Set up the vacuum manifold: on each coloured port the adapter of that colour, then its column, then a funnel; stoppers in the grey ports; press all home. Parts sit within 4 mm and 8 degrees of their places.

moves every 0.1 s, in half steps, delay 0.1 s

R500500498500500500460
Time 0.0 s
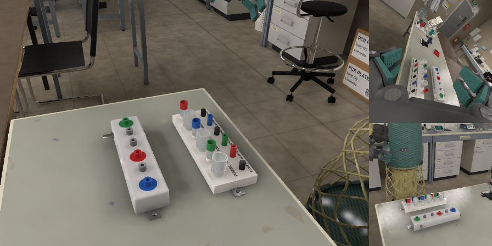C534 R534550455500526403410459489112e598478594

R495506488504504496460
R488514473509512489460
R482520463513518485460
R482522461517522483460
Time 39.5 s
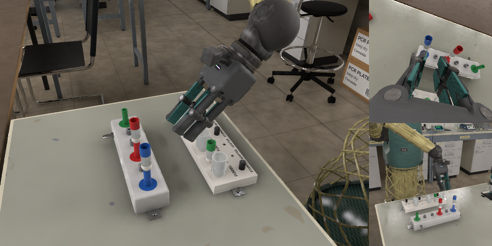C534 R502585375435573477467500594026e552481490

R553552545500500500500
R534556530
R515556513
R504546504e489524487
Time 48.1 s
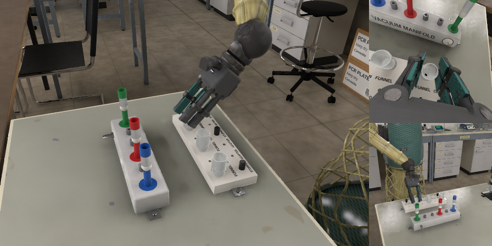C534 R503606416436574478467500594031e549491524

R488450499500500500504
R468434498
R448428497
R432426496
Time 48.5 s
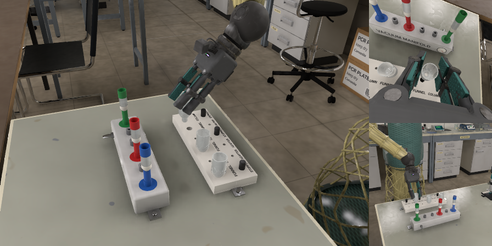C534 R498594415436574478467500594031e552484525

R424430494
R420432494
R420436494
R422440494500500500500
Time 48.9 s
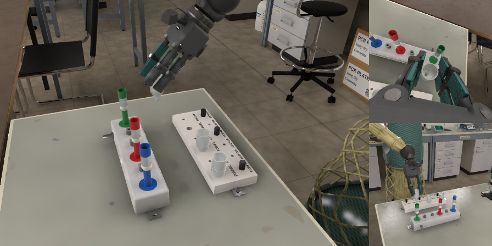C534 R481578414437574478467500594031e556477524

R426450496
R434462496
R452482497
R474506499
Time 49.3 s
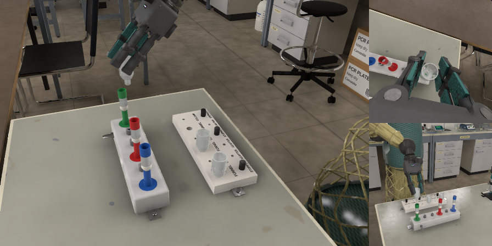C534 R465568413437574478467500594031e556475521

R490516501
hold
hold
hold
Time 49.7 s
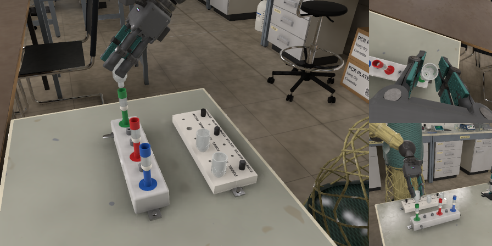C534 R463570413437574478467500594031e554477520

R502500498
hold
R502500498
hold
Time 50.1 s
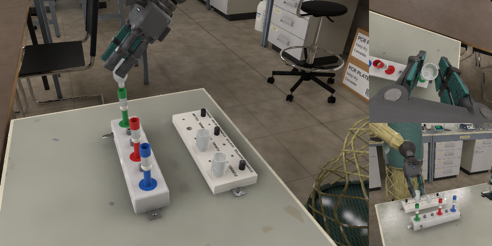C534 R463570413437574478467500594031e554477520

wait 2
R500506500
R498510500
R498514500
R500514500
